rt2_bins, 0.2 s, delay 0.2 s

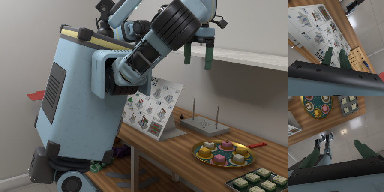R 290 -321 441, 0 0 -100, 0 -100 0, 110. L 355 260 329, 0 1 -100, -77 63 1, 24. Base. Camera -342 -1197 603, 43 87 -25, 90 -44 2

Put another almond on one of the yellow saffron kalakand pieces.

0 128 128 128 128 128 128 0 128 128 128 128 128 128 200 132 156 124
